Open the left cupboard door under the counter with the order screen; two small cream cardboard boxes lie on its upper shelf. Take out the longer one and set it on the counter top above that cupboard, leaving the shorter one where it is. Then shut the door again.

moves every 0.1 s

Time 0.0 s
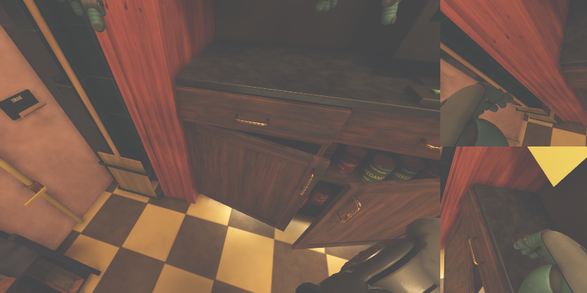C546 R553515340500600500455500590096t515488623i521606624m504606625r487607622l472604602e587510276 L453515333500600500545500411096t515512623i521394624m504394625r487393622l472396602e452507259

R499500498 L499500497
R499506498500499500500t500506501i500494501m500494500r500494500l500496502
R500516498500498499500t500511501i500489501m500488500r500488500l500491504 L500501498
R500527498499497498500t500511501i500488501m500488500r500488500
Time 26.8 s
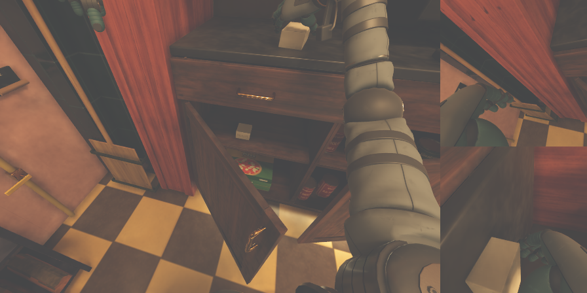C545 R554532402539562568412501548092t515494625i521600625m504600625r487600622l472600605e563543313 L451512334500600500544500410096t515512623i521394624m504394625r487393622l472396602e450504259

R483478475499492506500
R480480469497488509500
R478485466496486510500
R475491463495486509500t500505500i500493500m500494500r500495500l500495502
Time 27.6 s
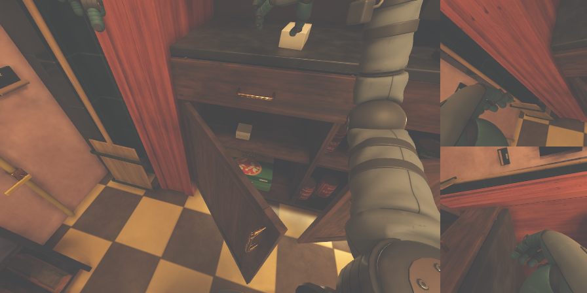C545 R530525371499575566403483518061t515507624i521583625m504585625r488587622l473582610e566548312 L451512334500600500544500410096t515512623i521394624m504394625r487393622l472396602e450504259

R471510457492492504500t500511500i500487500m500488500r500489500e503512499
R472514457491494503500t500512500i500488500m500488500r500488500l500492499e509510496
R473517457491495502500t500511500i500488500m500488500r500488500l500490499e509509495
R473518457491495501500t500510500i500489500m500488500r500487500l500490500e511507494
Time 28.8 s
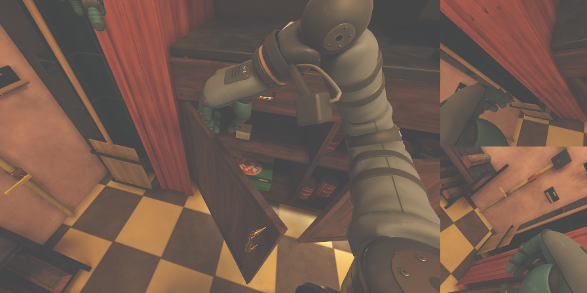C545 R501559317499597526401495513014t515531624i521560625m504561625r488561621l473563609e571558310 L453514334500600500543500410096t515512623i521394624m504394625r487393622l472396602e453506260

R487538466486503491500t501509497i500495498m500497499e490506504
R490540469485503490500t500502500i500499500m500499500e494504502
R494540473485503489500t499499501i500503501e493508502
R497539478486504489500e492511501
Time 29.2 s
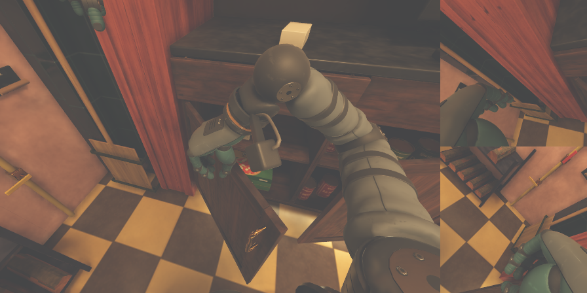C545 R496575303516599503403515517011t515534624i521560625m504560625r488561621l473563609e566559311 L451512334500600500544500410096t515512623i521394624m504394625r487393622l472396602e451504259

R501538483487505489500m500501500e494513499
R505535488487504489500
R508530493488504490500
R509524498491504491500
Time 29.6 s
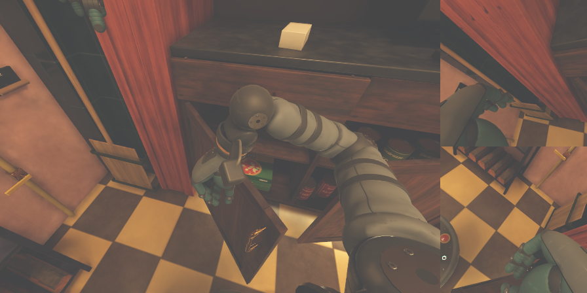C545 R499590298531593483408534519013t515533625i521561626m504560625r488561621l473563609e565565310 L451512334500600500544500410096t515512623i521394624m504394625r487393622l472396602e450504259

R510518502493502493500
R508511503496501496500
hold
hold
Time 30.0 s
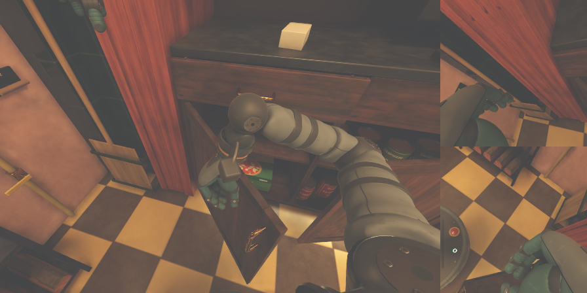C545 R502594299536591478410540518013t515533625i521561626m504561625r488561621l473563609e567567309 L451512334500600500544500410096t515512623i521394624m504394625r487393622l472396602e450504259

R499499499500500500500
hold
hold
hold
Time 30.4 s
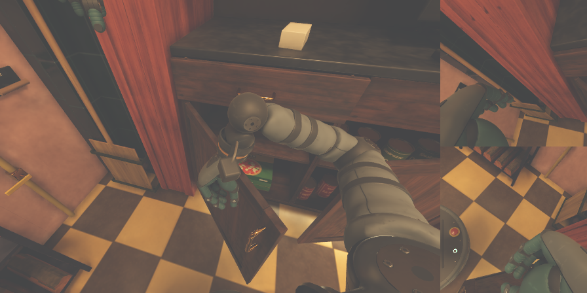C545 R502594299536591477410540518013t515533625i521561626m504561625r488561621l473563609e567567309 L451512334500600500544500410096t515512623i521394624m504394625r487393622l472396602e450504259

R500499499
hold
R500499500
hold
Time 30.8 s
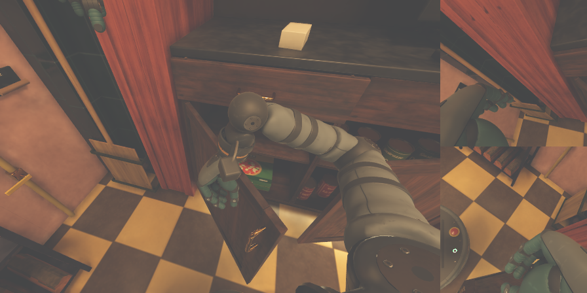C545 R502594299536591477410540518013t515533625i521561626m504561625r488561621l473563609e567567309 L451512334500600500544500410096t515512623i521394624m504394625r487393622l472396602e450504259

R500500499
hold
R501500499
R505500502
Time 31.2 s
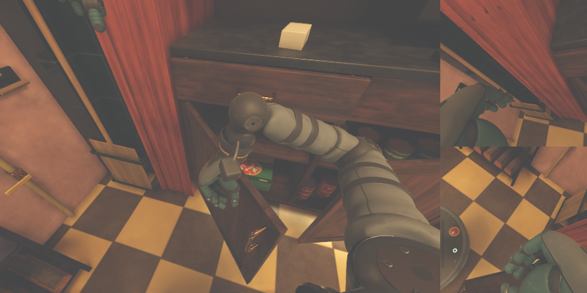C545 R503594299536591477410540518013t515533625i521561626m504561625r488561621l473563609e567567309 L451512334500600500544500410096t515512623i521394624m504394625r487393622l472396602e450504259

R510499504
R512499505
R513500506501499499500
R514501506502498497500
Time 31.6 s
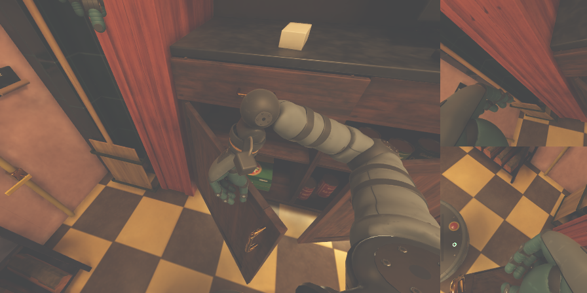C545 R508594302537590479410541517013t515533625i521561626m504561625r488561621l473563609e573566306 L451512334500600500544500410096t515512623i521394624m504394625r487393622l472396602e450504259

R517501507504497496500
R523502510505495495500
R527503513506493494500t500499500
R530504517507492493500
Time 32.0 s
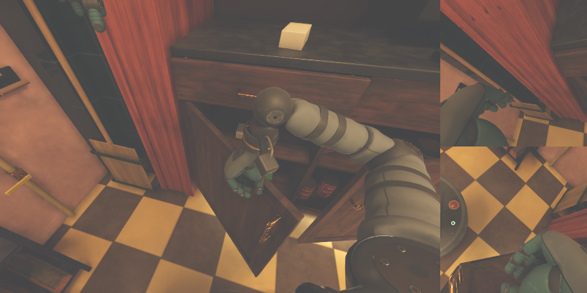C545 R519596308546588489413547513012t515533624i521561626m504561625r488561621l473563609e579563303 L451512334500600500544500410096t515512623i521394624m504394625r487393622l472396602e450504259

R531504519508491492500
R532503520509491492500
R531503521510491492500
R529504523510490492500
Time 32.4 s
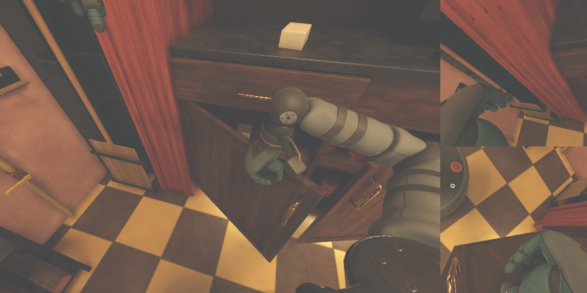C545 R534597318556582508417556508013t515533624i521561626m504561625r488561621l473563609e586559297 L451512334500600500544500410096t515512623i521394624m504394625r487393622l472396602e450504259

R528504524510490493500
R528504524511490493500
R527504525512489493500
R525505526512489493500
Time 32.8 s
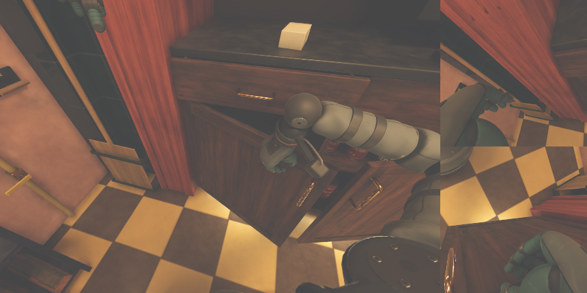C545 R547599331561573531423563505013t515533624i521561626m504561625r488561621l473563609e593555290 L451512334500600500544500410096t515512623i521394624m504394625r487393622l472396602e450504259

R524505527513489492500
R523504528513489493500
R521503528513489493500
R520502528513489493500
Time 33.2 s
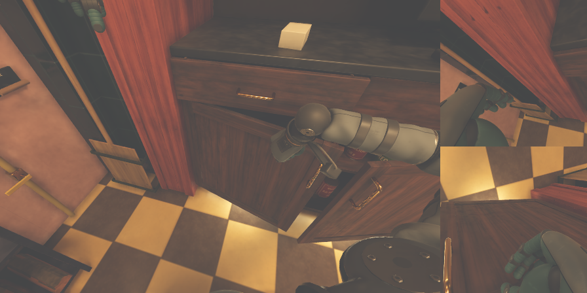C545 R557600345562557554430571506013t515533624i521561626m504561625r488561621l473563609e597550284 L451512334500600500544500410096t515512623i521394624m504394625r487393622l472396602e450504259

R518502528513488493500
R517502528513489493500
R516502528513490493500
R513502527513490493500
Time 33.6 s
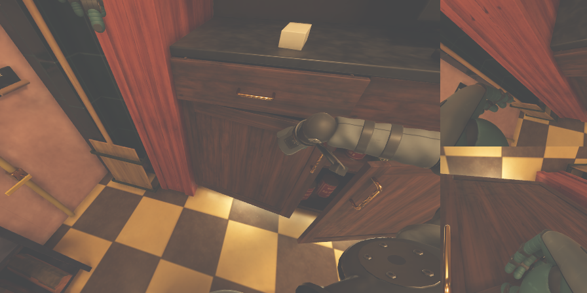C545 R564601359557538573437577510013t515533624i521561626m504561625r488561621l473563609e598547281 L451512334500600500544500410096t515512623i521394624m504394625r487393622l472396602e450504259

R511502524512491494500
R509501519509494495500
R506500514507495496500
R503500509505496497500
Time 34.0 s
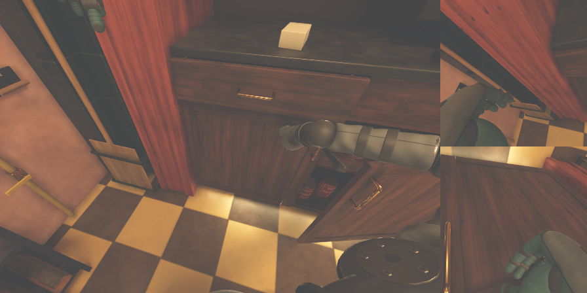C545 R568601367551523583441580514013t515533624i521561626m504561625r488561621l473563609e598547281 L451512334500600500544500410096t515512623i521394624m504394625r487393622l472396602e450504259

R503500506504498498500
R502500505503498498500
R501500504503498499500
R501500502
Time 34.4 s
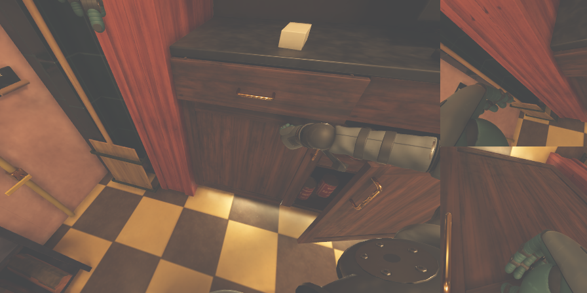C545 R568601370549518585443580516013t515533624i521561626m504561625r488561621l473563609e598548281 L451512334500600500544500410096t515512623i521394624m504394625r487393622l472396602e450504259

R500499500
hold
hold
R500499501
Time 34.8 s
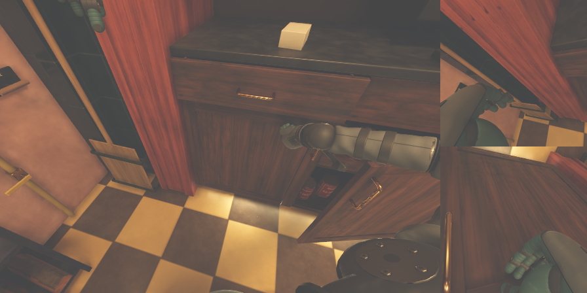C545 R569601370549519585443580516013t515533624i521561626m504561625r488561621l473563609e598548281 L451512334500600500544500410096t515512623i521394624m504394625r487393622l472396602e450504259

R501499503
R501499503
hold
Rr500502502
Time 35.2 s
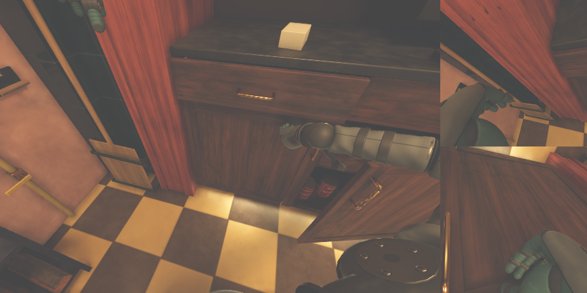C545 R568602371549519585442580515013t515533624i521561626m504560625r488559620l473563609e598548282 L451512334500600500544500410096t515512623i521394624m504394625r487393622l472396602e450504260

Rr499503502
R501498500
R499498493r499504502
R494498484t500498500i500502500m500503501r499507502l500502500
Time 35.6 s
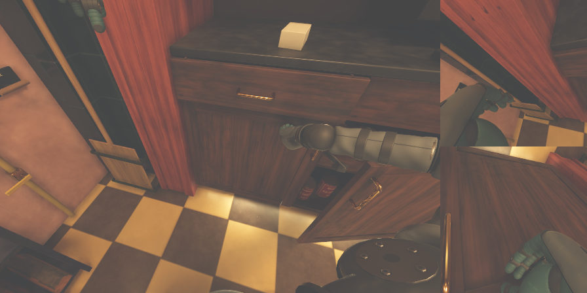C545 R568601369549519585442580516013t515533624i521561626m504561625r487562622l473563609e598548281 L451512334500600500544500410096t515512623i521394624m504394625r487393622l472396602e450504259

R488499476t500492500i500508500m500508501r500509500l500508500
R482499472t500487500i500513500m500513500r500512499l500511500
R476499471t500483500i500516500m500516500r501511499l500513500
R472499473t500482500i500517500m500517500r501515500l500517500
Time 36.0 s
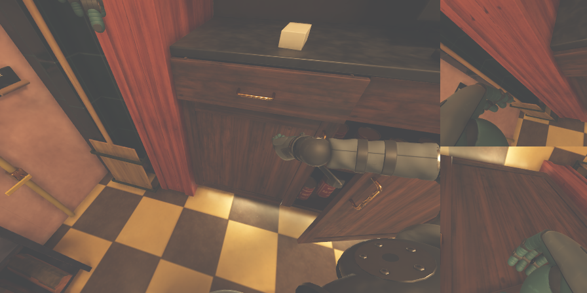C545 R559601357549519585443580516043t515518625i521576626m504576626r487576622l473577609e599547280 L451512334500600500544500410096t515512623i521394624m504394625r487393622l472396602e450504259

R471499479m500512500r500512500l500511500
R474499484
R479499489l500503500
R485499493
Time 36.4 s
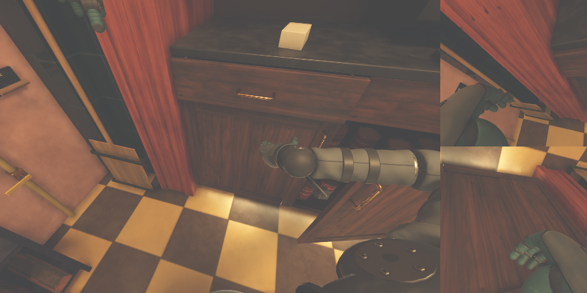C545 R548601351549519585442580516062t515508625i521585626m504585626r487586622l473588609e596554285 L451512334500600500544500410096t515512623i521394624m504394625r487393622l472396602e450504259

R492500496
R497500498
Rl499502499
hold
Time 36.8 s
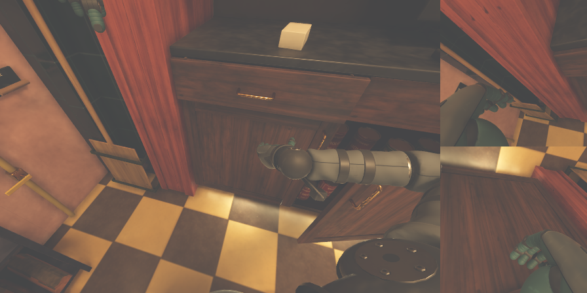C545 R547601350549519585442580516062t515508625i521585626m504585626r487586622l473588610e595556286 L451512334500600500544500410096t515512623i521394624m504394625r487393622l472396602e450504259

hold
R500499499
Rl500502499
hold
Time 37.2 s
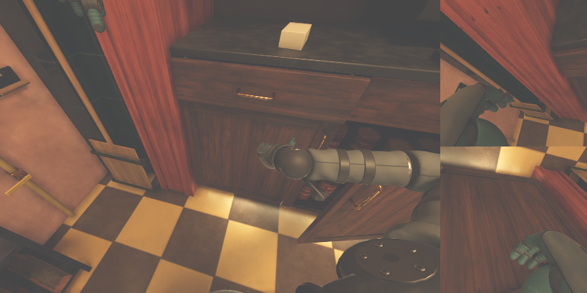C545 R547601350549519585443580516062t515508625i521585626m504585626r487586622l473586610e595556286 L451512334500600500544500410096t515512623i521394624m504394625r487393622l472396602e450504259

hold
Rl499502499
Rl499503499
hold
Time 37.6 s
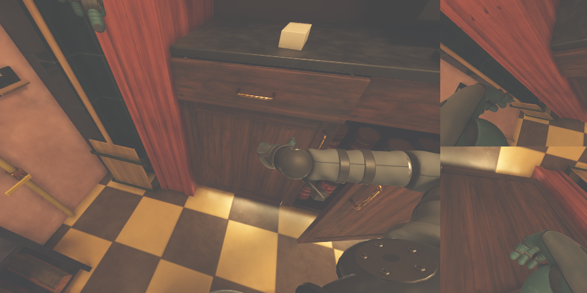C545 R547601350549519585442580516062t515508625i521585626m504585626r487586622l473585610e595555286 L451512334500600500544500410096t515512623i521394624m504394625r487393622l472396602e450504259

hold
hold
hold
hold
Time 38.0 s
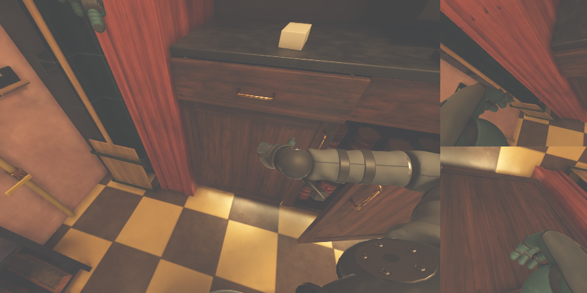C545 R547601350549519585442580516062t515508625i521585626m504585626r487586622l473585610e595555286 L451512334500600500544500410096t515512623i521394624m504394625r487393622l472396602e450504259

done
